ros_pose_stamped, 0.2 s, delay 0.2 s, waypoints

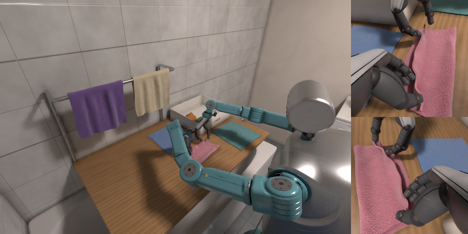R 615 -79 53, -48 3 -88, 63 70 -32, 31, tips 15 24 125, 21 70 126, 4 70 125. L 599 86 53, -48 -3 -88, -63 71 32, 30, tips 15 -24 125, 21 -69 126, 4 -69 126. Base. Camera 99 693 762, 61 -60 -51, -71 -71 -1
right_pose: {position: {x: 0.6145, y: -0.0788, z: 0.0528}, orientation: {x: -0.377, y: -0.892, z: 0.082, w: 0.236}}
right_gripper: {position: 0.0306}
right_thumb: {thumb_x: 0.0149, thumb_y: 0.0240, thumb_z: 0.1248}
right_index: {index_x: 0.0213, index_y: 0.0695, index_z: 0.1257}
right_middle: {middle_x: 0.0041, middle_y: 0.0696, middle_z: 0.1250}
left_pose: {position: {x: 0.5987, y: 0.0856, z: 0.0533}, orientation: {x: 0.372, y: -0.894, z: -0.083, w: 0.235}}
left_gripper: {position: 0.0304}
left_thumb: {thumb_x: 0.0149, thumb_y: -0.0238, thumb_z: 0.1246}
left_index: {index_x: 0.0212, index_y: -0.0692, index_z: 0.1256}
left_middle: {middle_x: 0.0041, middle_y: -0.0693, middle_z: 0.1256}
base: {forward: 0.0000, left: 0.0000, turn_left: 0.000}

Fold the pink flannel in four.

right_pose: {position: {x: 0.6271, y: -0.0901, z: 0.0830}, orientation: {x: -0.373, y: -0.916, z: 0.043, w: 0.139}}
right_gripper: {position: 0.0315}
right_thumb: {thumb_x: 0.0151, thumb_y: 0.0244, thumb_z: 0.1240}
right_index: {index_x: 0.0214, index_y: 0.0696, index_z: 0.1257}
right_middle: {middle_x: 0.0040, middle_y: 0.0697, middle_z: 0.1250}
left_pose: {position: {x: 0.6122, y: 0.0968, z: 0.0831}, orientation: {x: 0.370, y: -0.918, z: -0.044, w: 0.136}}
left_thumb: {thumb_x: 0.0150, thumb_y: -0.0234, thumb_z: 0.1241}
left_index: {index_x: 0.0212, index_y: -0.0691, index_z: 0.1256}
left_middle: {middle_x: 0.0041, middle_y: -0.0700, middle_z: 0.1252}
base: {forward: 0.0002, left: 0.0006, turn_left: 0.000}
